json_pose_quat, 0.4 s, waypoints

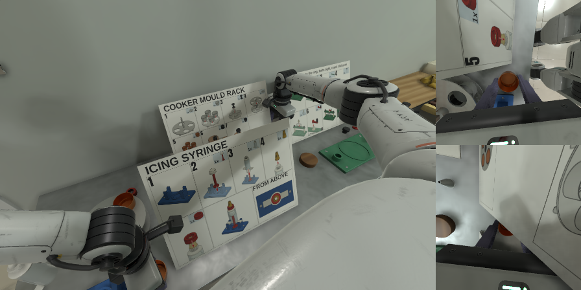R 518 -624 839, 6 -10 -99, 99 -15 7, 54. L 301 24 839, 0 0 -100, -100 -4 0, 54. Base. Camera 139 -47 1360, 59 -41 -69, -57 -82 0
{"right": {"position": [0.518, -0.624, 0.839], "rotation": [0.058, 0.757, 0.650, -0.011], "gripper": 0.054}, "left": {"position": [0.301, 0.024, 0.839], "rotation": [0.001, -0.721, 0.693, 0.000], "gripper": 0.054}, "base": [0.000, 0.000, 0.000]}

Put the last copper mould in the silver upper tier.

{"right": {"position": [0.430, -0.607, 0.909], "rotation": [0.059, 0.758, 0.650, -0.010], "gripper": 0.045}, "left": {"position": [0.373, 0.058, 0.931], "rotation": [-0.001, -0.696, 0.718, 0.001], "gripper": 0.045}}
